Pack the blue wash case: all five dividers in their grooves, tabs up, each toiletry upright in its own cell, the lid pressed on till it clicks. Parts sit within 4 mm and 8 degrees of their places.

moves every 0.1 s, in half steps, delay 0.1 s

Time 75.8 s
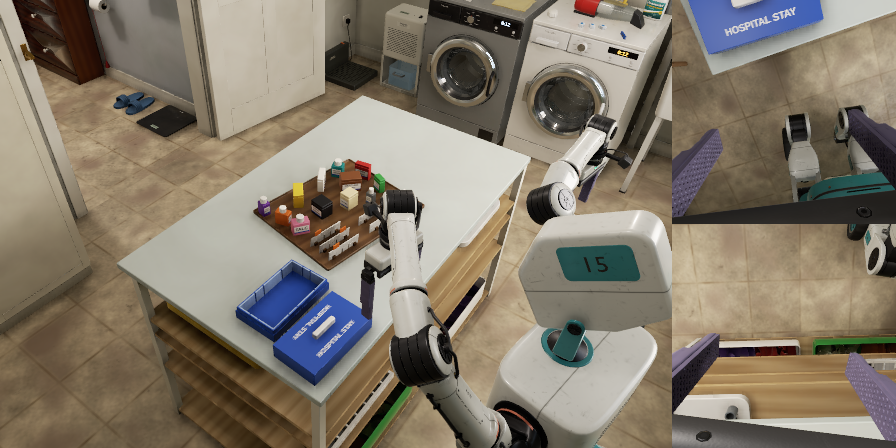C541 R670756556500600500427500432128e625702497 L533740460500600500573500568128e537691387

hold
R500496500 L500496500
R500488500e500488500 L500488500e500488500
R500476500e500474500 L500476500e500474500
R500466500e500464500 L500464500e500464500
R500456500e500460500 L500456500e502460501
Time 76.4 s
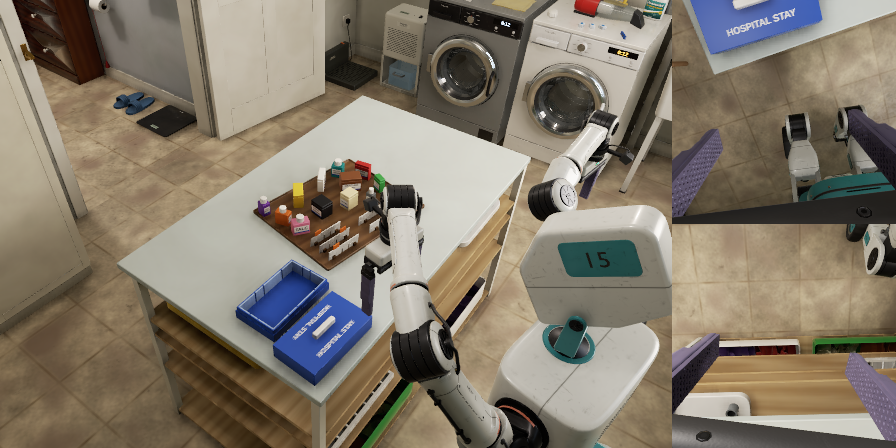C541 R670752556500600500427500432128e625699497 L533736460500600500573500568128e537688387

R500450500e503458499 L500450500e502458501
R500454500e502458501 L500454500e500460500
R500456500e502458501 L500458500e500460500
R500458500e500460500 L500460500e500460500
R500462500e500460500 L500462500e500460500
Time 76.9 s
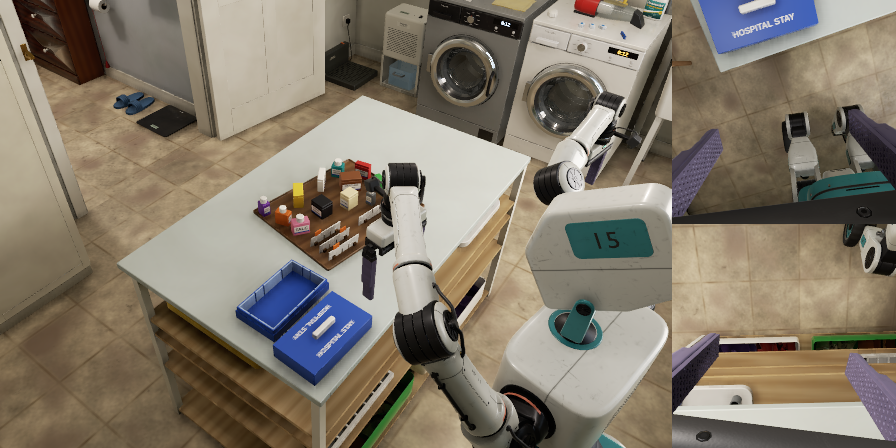C541 R670739556500600500427500432128e625687497 L533724460500600500573500568128e538676387

R500464500e500460500 L500462500e500460500
R500460500e500460500 L500460500e500460500
R500458500e500460500 L500458500e500460500
R500460500e500460500 L500460500e500460500
R500462500e500460500 L500462500e500460500
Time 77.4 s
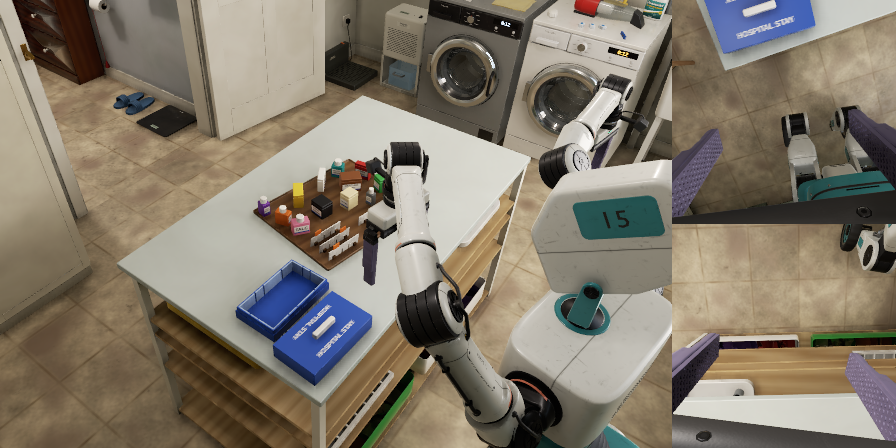C541 R670728556500600500427500432128e625676497 L533712460500600500573500568128e538665387

R500462500e500460500 L500462500e500460500
R500462500e500460500 L500460500e500460500
R500462500e500460500 L500462500e500460500
R500462500e500460500 L500462500e500460500
R500466500e497462501 L500466500e498460499
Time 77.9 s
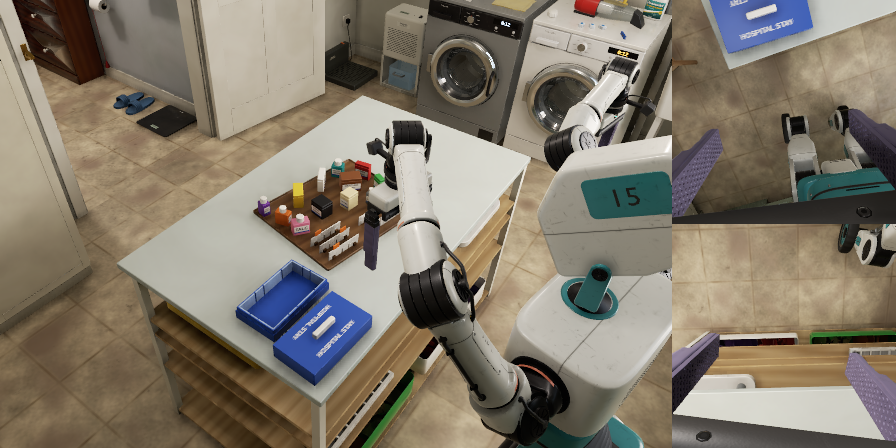C541 R670717556500600500427500432128e625665497 L533702460500600500573500568128e538654387

R500476500e495468501 L500476500e497464498
R500488500e497482501 L500490500
hold
hold
hold
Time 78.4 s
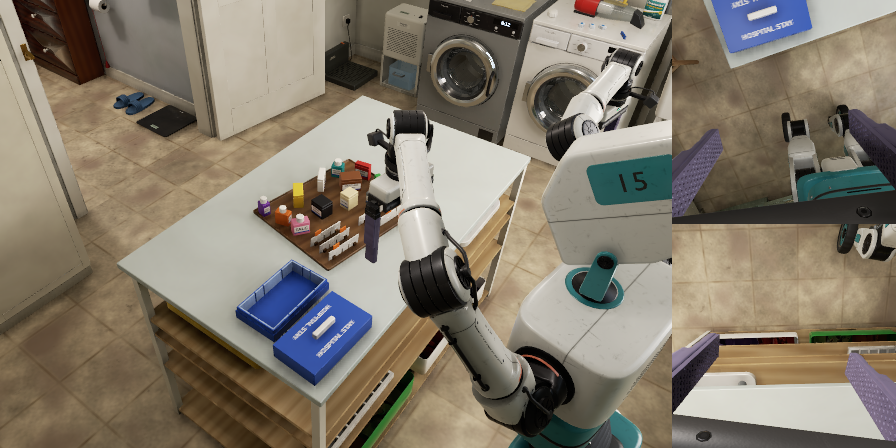C541 R670713556500600500427500432128e625658497 L533698460500600500573500568128e537647387

hold
hold
B501500502
B502500506
B504500512
B506500519
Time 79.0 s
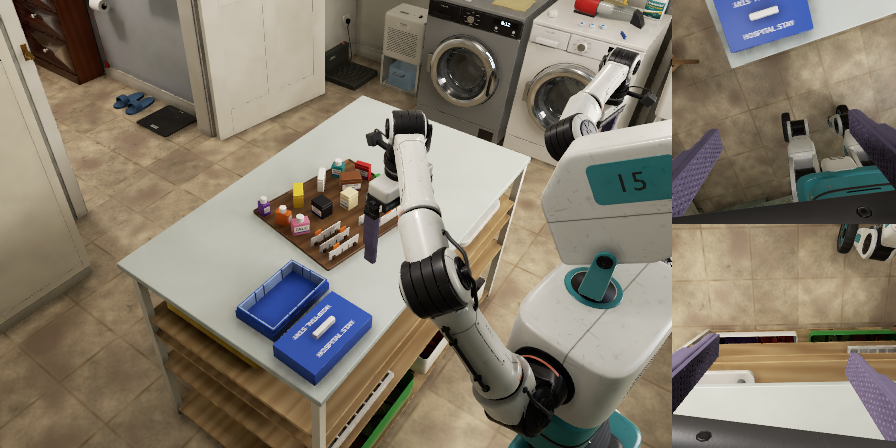C541 R668713557500600500428500431128e624658498 L533697459500600500572500569128e537647386

B507500525
R497500501 L498500499 B509500530
B511501535
B513501541
B514500546
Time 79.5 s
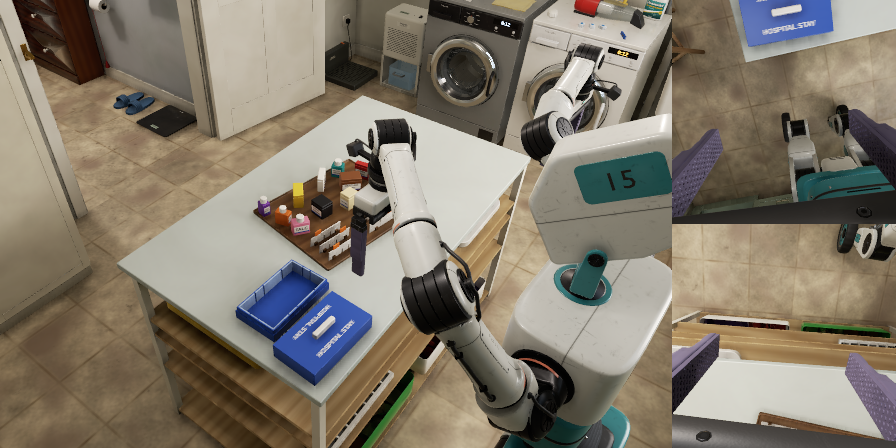C541 R647713564500600500436500423128e612659499 L524697451500600500564500577128e537647380

B515500551
R500500500 B517501555
B518501559
B519501563
B521502567
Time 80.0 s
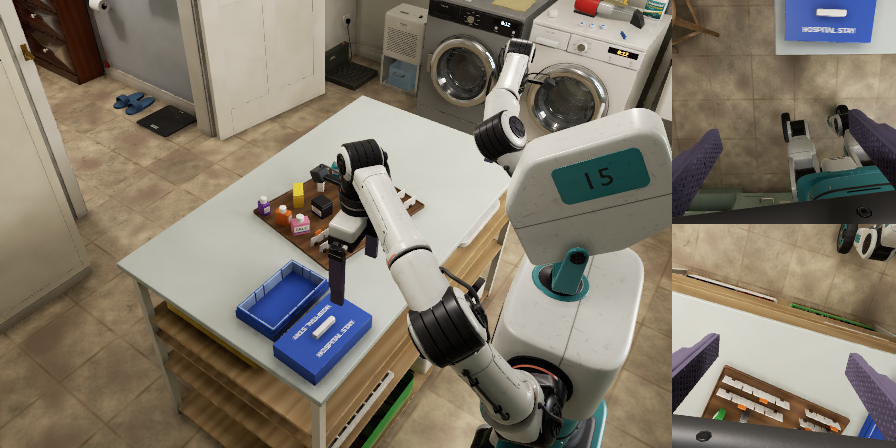C541 R607713570500600500454500411128e588659499 L511697433500600500546500589128e539647367

R500498500 L501498498 B522502571
B522501574
R498500499 L499500497 B523501576
B524502578
B525502581
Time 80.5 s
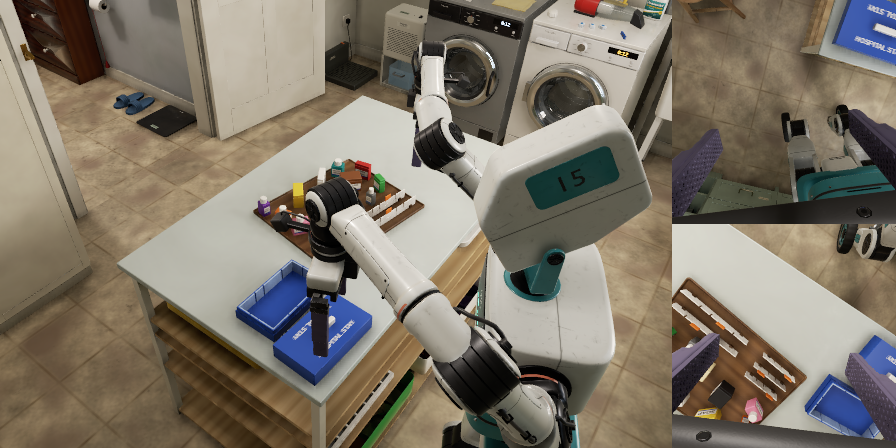C541 R554713564500600500480500402128e555659491 L500697406500600500520500598128e545647350

B525502582
B525502583
B525502583
B526502583
B526502583
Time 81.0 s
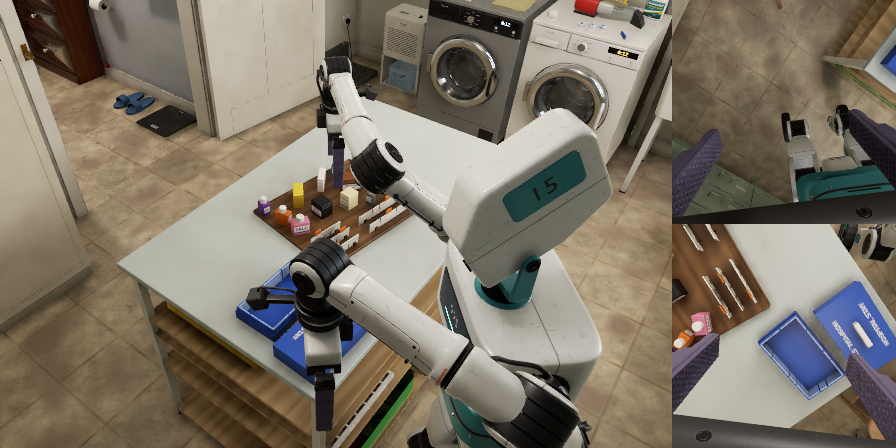C541 R499713540500600500512500401128e523659472 L497697373500600500488500599128e557647334

B525502583
B524502582
B524502580
B524502578
B523501575
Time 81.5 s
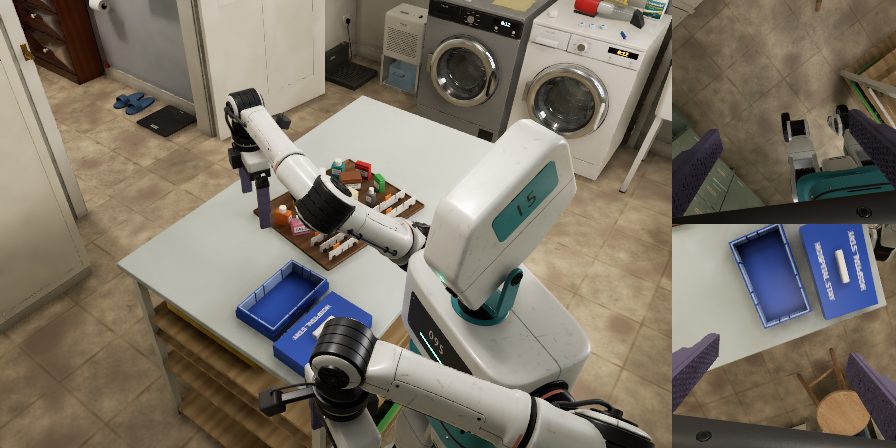C541 R454713500500600500543500410128e498659443 L505697341500600500457500590128e574647323

B522501573
B521501570
B521501566
L500500500 B520501562
B518501559
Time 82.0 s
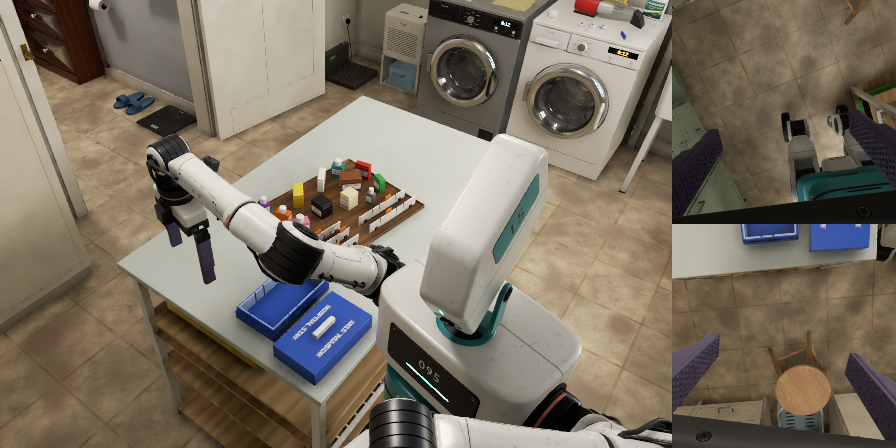C541 R427713457500600500565500424128e485659413 L519697317500600500435500576128e591647319

B516501554
B515501549
B514501544
R499500502 B512500540
B510500534
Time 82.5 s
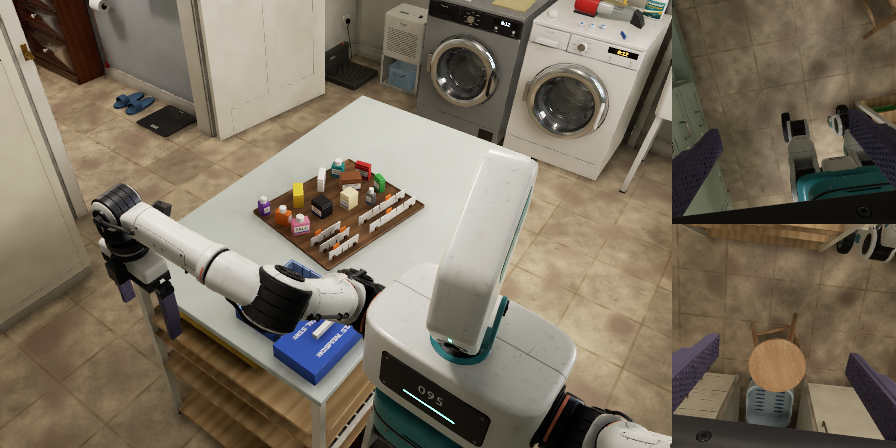C541 R416713421500600500579500439128e481659388 L533697303500600500421500561128e604647318

L499500502 B508500528
B507500523
B506500517
R501500503 L497500501 B504500511
B501500505
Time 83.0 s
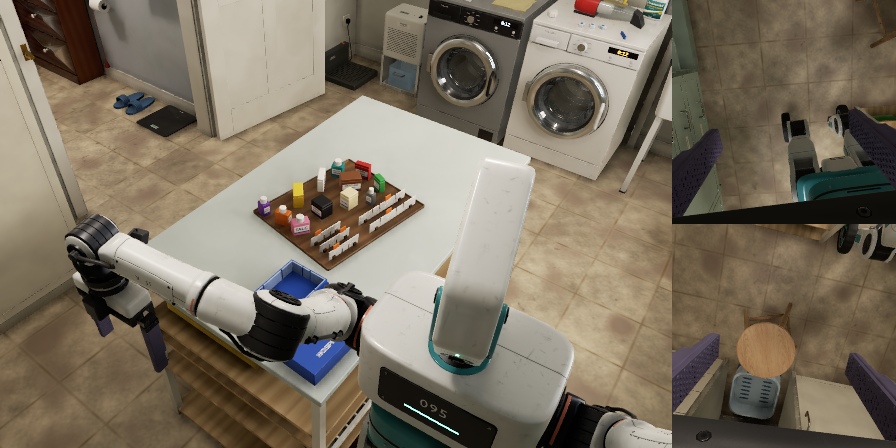C541 R413713405500600500584500446128e481659376 L540697297500600500416500554128e610647319

B498500501
B493500498
B486500497
B479500495
B472500494
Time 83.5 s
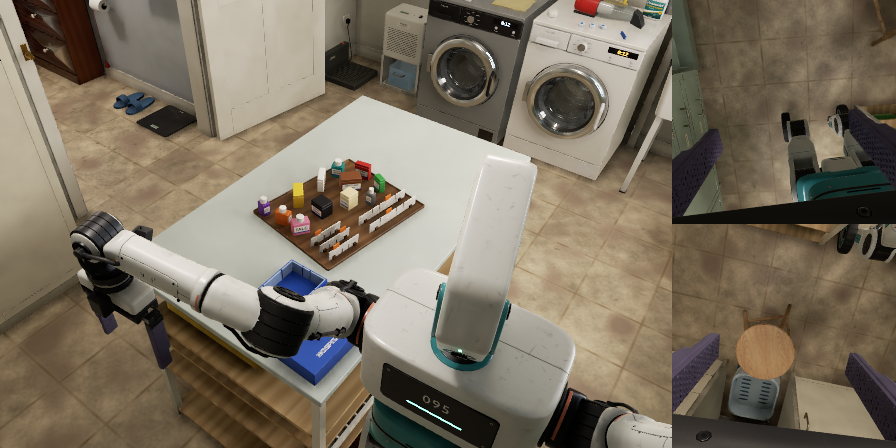C541 R415713408500600500584500446128e483659378 L542697300500600500416500554128e611647321

B466501492
B460501491
B455500490
B450500489
L501498503 B446501487
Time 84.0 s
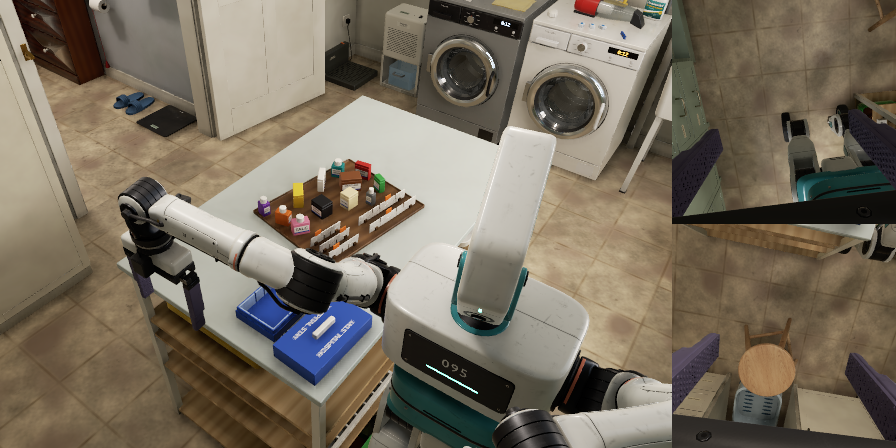C541 R427713432500600500582500443128e493658398 L550697319500600500418500557128e620647336

B442501486
B438501486
B435501485
B433501484
B431501484
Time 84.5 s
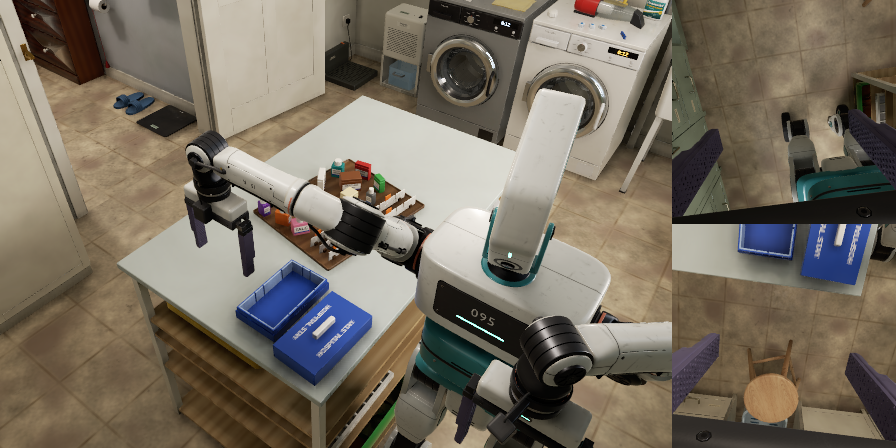C541 R448713467500600500579500439128e511658429 L565697348500600500421500561128e635647361

B430501484
B429501484
R500500500 B429501483
B430501483
B431501484
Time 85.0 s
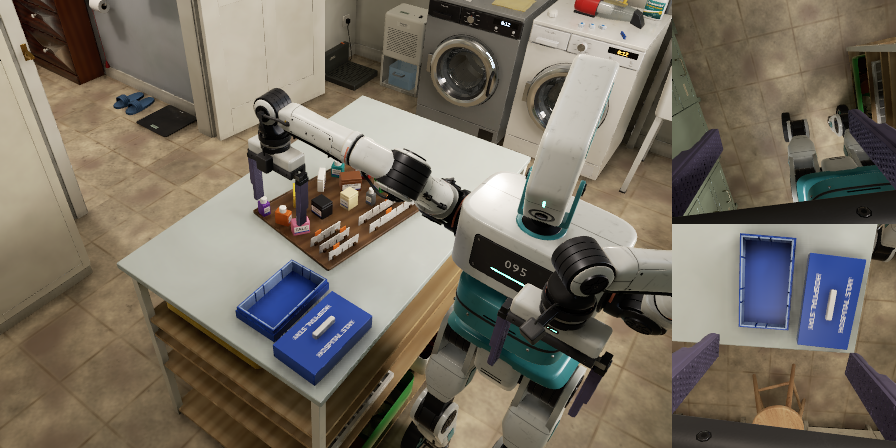C541 R474713507500600500575500434128e535658465 L583697381500600500425500566128e654647389

B433501485
B436501485
B440501486
B443500487
B447500488
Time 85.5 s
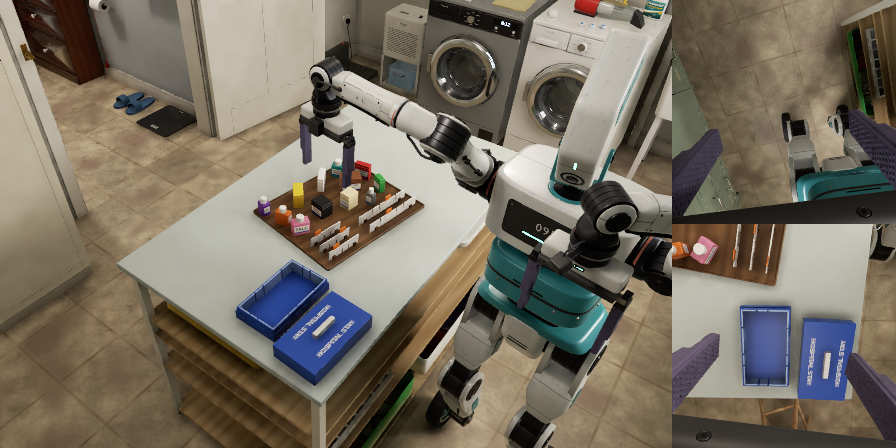C541 R500713542500600500571500429128e559658496 L602697410500600500429500571128e673647414

B452501489
B458501490
B463500491
B469500493
B475500494
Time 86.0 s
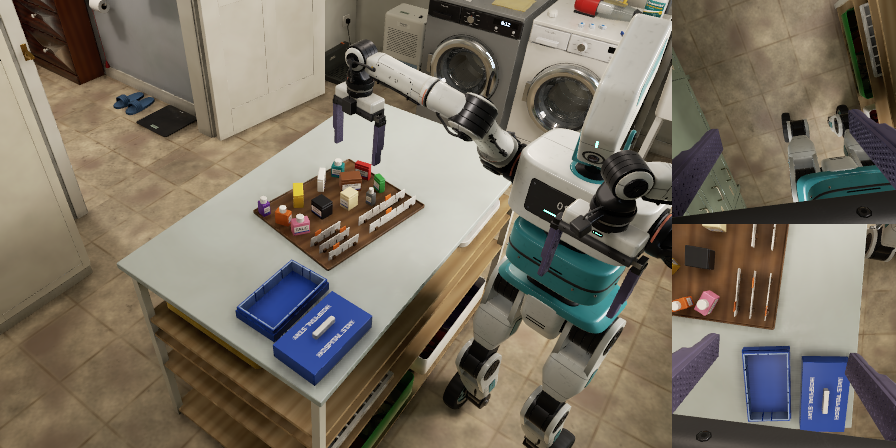C541 R519713565500600500568500427128e577658518 L616697428500600500432500573128e688647431

B481500496
B488500497
hold
hold
hold
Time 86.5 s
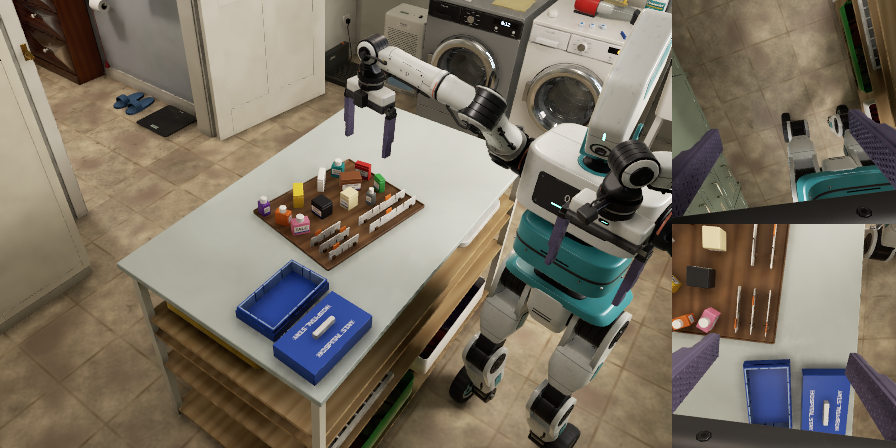C541 R525713571500600500567500426128e583658525 L620697434500600500433500574128e693647436

hold
hold
hold
hold
R506514513500500500460
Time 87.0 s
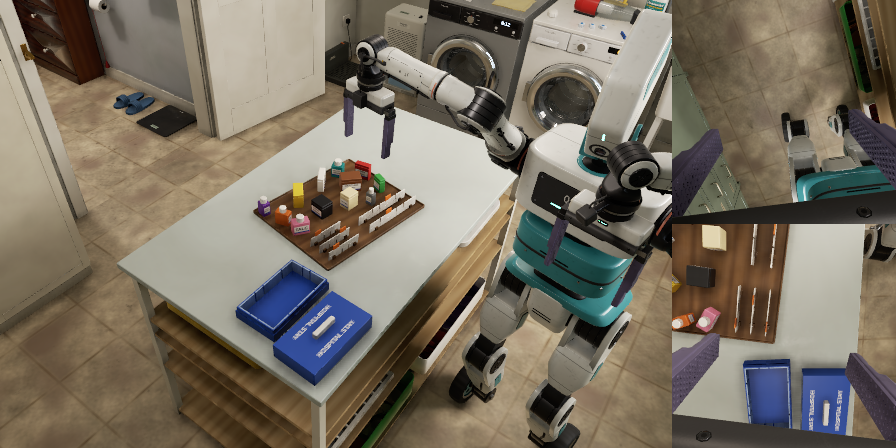C541 R525713571500600500567500426128e583659525 L620697433500600500433500574128e693647436

R513532529500500500460
R519552549500498500460
R525570564500498500460
R531580572500500500460e478500522
R533584576500500500460e474498531
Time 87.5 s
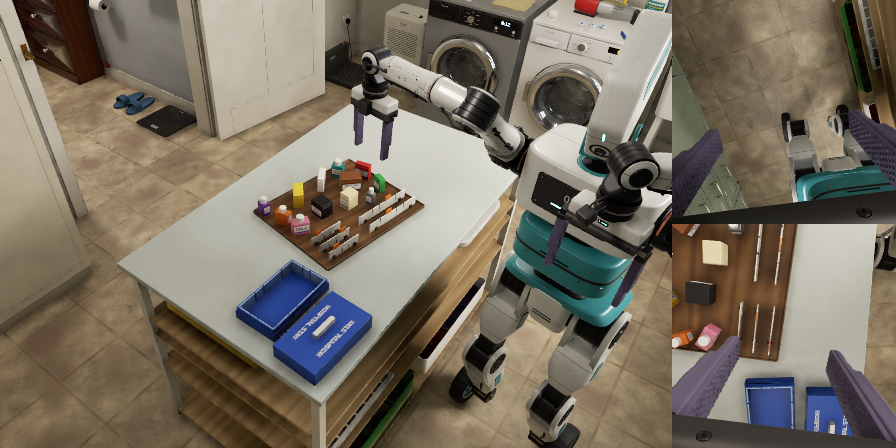C541 R530726583500600500568500427088e581659527 L620697433500600500433500574128e693647436

R534586579500498500460e466500538
R533588581503498499460e461504545
R531588580503498499500
R532586578
R534586579
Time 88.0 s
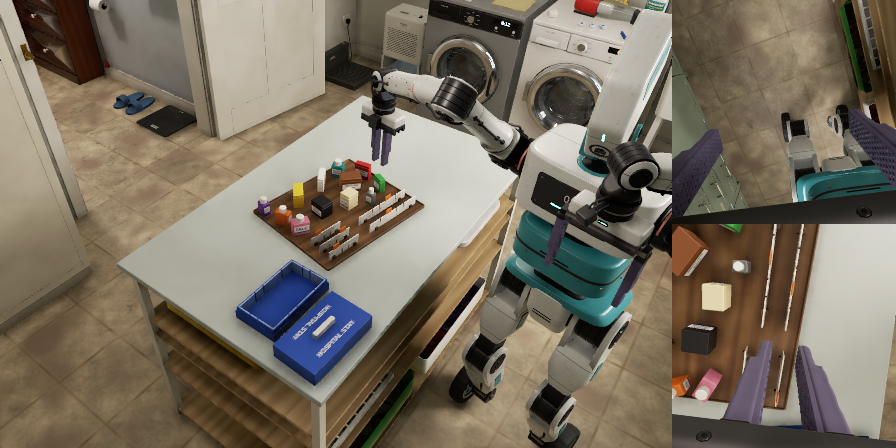C541 R539751605500600499569499428025e571660539 L620697433500600500433500574128e693647436

R532588578
R528596570502498501500e462518587
R523602558e466524587
R516602540e469532575
R509596524
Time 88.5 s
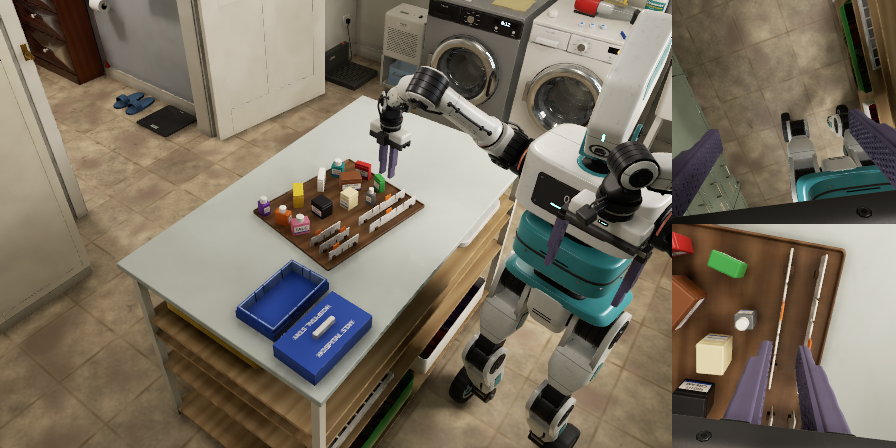C541 R547777624500600499570499428025e559665562 L620697434500600500433500574128e693647436

R503574511
R500548504
R499522502
R498506499
hold
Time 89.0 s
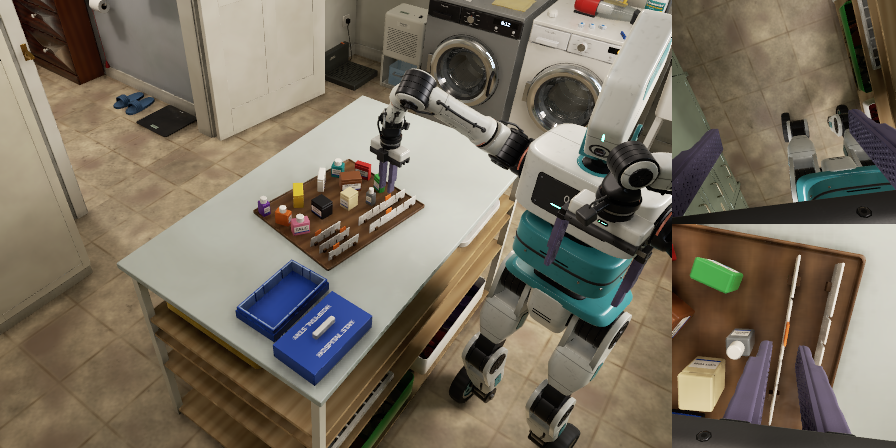C541 R548792626500600500570500428025e554672573 L620697433500600500433500574128e693647436

hold
R509510505500502500500
R517522510500504500500
R514522508
R502520504
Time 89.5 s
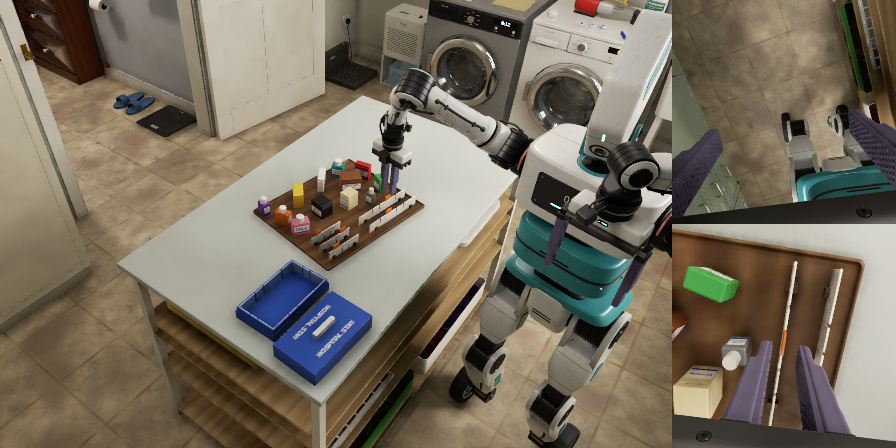C541 R550795627500600500568500427025e554673575 L620697433500600500433500574128e693647436

R500530500
R500540500
R500542500
R499538502
R500522500
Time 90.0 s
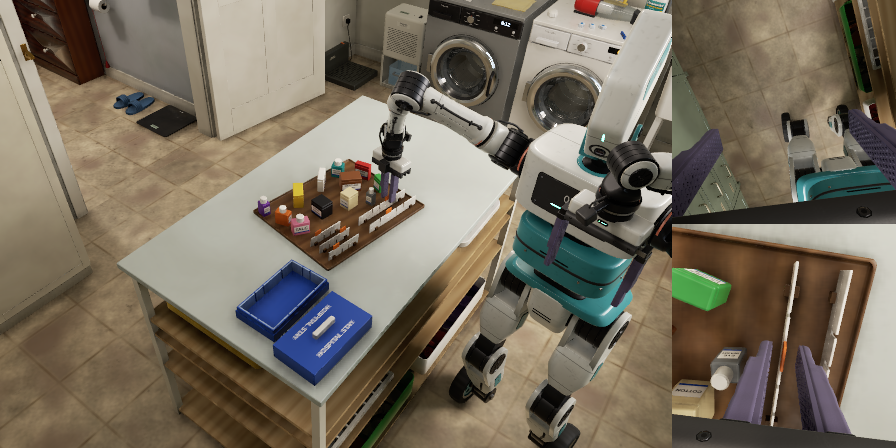C541 R550805627500600500568500427025e552677581 L620697434500600500433500574128e693647436

hold
hold
R500498500500500500475
hold
hold
hold
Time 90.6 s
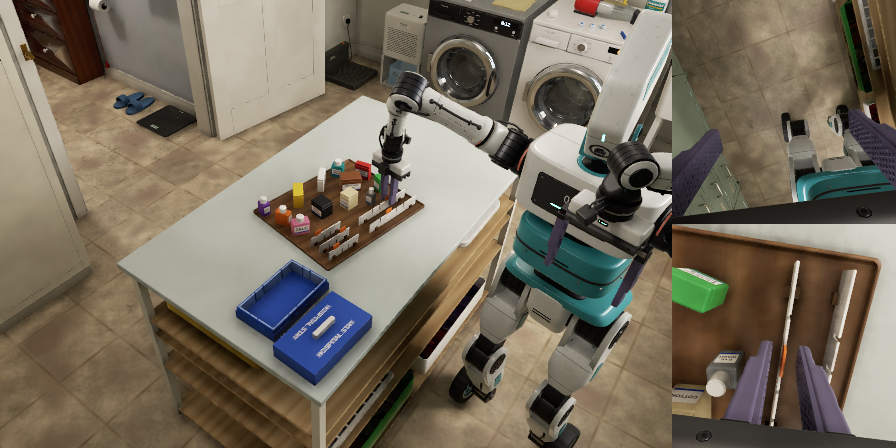C541 R550806627500600500568500427025e551679582 L620697433500600500433500574128e693647436

hold
hold
hold
hold
R500478500
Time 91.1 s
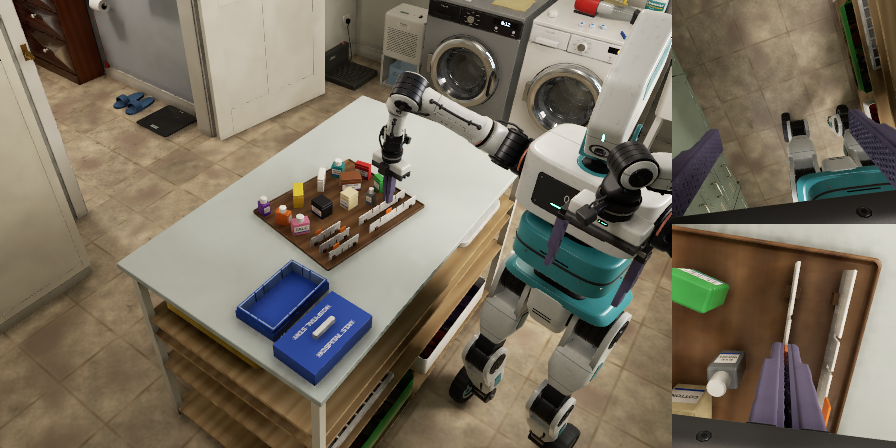C541 R550806627500600500568500427002e551679582 L620697433500600500433500574128e693647436

R500454500
R500430500
R500416500
R500426500
R500448500e513476478
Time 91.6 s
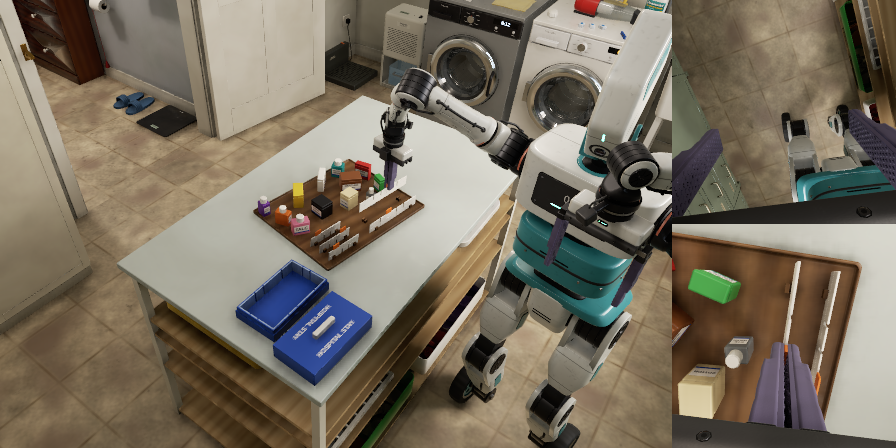C541 R550790627500600500568500427002e554672574 L620697433500600500433500574128e693647436

R500474500
hold
hold
hold
B501500500
B509500500
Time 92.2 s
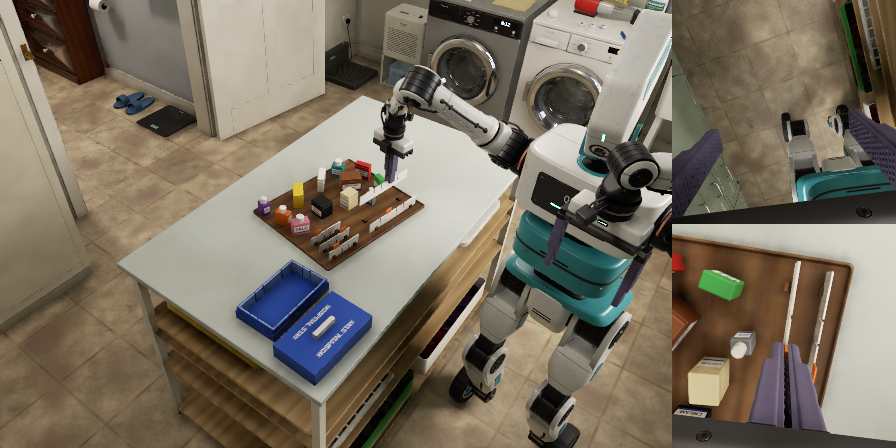C541 R550785627500600500568500427002e556669570 L620697433500600500433500574128e693647436

R500500500 B521500500
B528500500
B523500500
hold
hold
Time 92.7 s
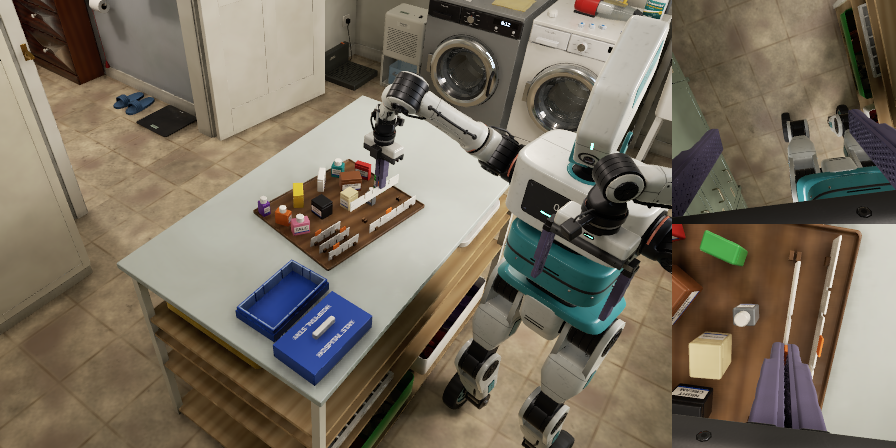C541 R542785620501600500568500427002e548669564 L611698426500600500433500574128e685647429

hold
hold
hold
hold
hold
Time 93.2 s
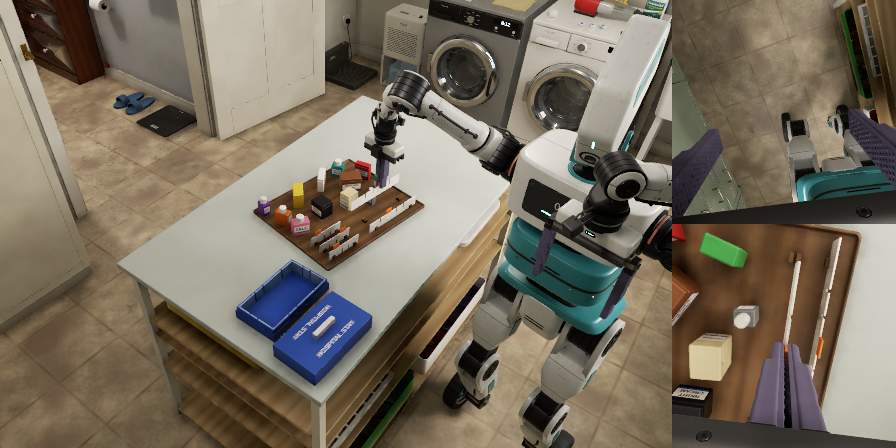C541 R543785621500600500568500427002e548669564 L612697427500600500433500574128e685647430

R493490489
R481484474
R464492451500498500500
R449502430500496500500
R437506415500494500500
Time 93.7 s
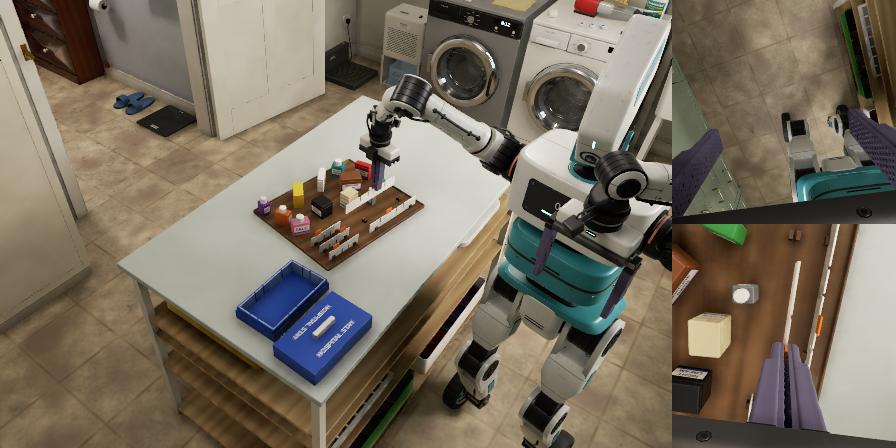C541 R537783613500600500569500428002e549668557 L612697427500600500433500574128e685647430

R432506408
R431506405498496499500
R432506403497494501500e509516438
R431508405499494502500e510518445
R430508407499496502500e509522447
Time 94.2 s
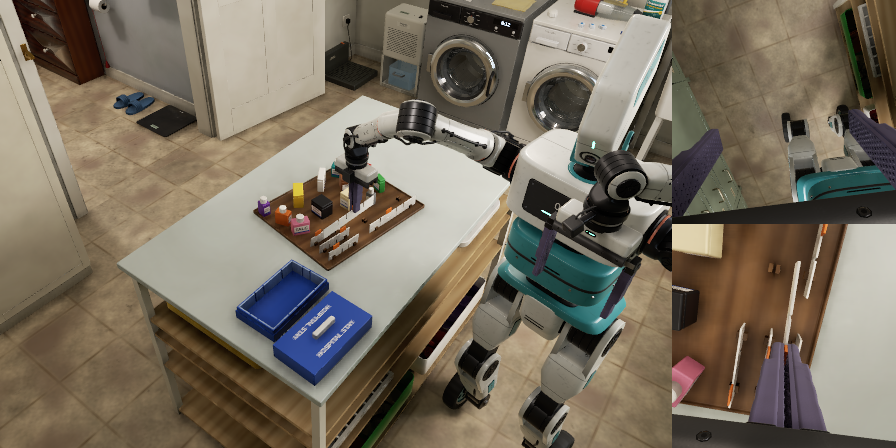C541 R518785587501600500573500431002e550673537 L612697427500600500433500574128e685647430

R430506407499496502500e508528451
R430506404499494502500e507530457
R430506404499494502500e504534463
R431506405497496501500e500536469
R431508405497496501500e496540476
